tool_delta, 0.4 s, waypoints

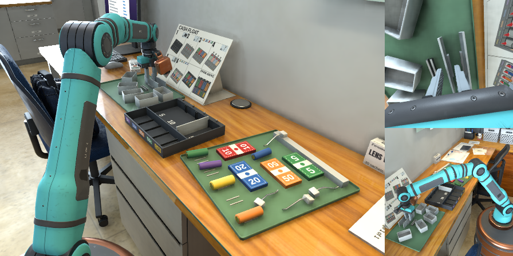R -200 514 1357, 0 100 0, 82 0 57, 26. Camera 561, 0 50 87, 100 0 0

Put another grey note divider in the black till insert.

R500499506500500499500
